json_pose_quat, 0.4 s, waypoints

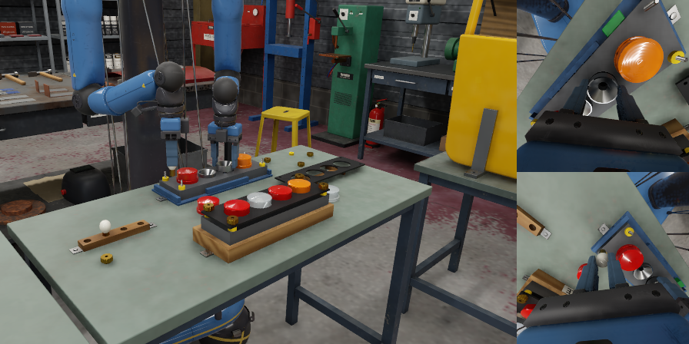R 330 -85 121, -1 0 -100, -91 41 0, 21. L 264 111 61, 0 0 -100, 70 72 0, 52. Base. Camera 1415 -510 525, -79 51 -35, 53 85 3
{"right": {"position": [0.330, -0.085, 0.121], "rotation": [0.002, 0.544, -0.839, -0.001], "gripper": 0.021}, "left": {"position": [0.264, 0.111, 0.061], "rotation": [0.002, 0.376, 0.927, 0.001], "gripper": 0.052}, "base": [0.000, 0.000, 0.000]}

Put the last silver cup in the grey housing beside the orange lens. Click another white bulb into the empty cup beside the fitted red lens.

{"right": {"position": [0.330, -0.085, 0.122], "rotation": [0.000, 0.541, -0.841, -0.001], "gripper": 0.012}, "left": {"position": [0.264, 0.111, 0.049], "rotation": [0.001, 0.374, 0.928, -0.002], "gripper": 0.046}, "base": [0.000, 0.000, 0.001]}
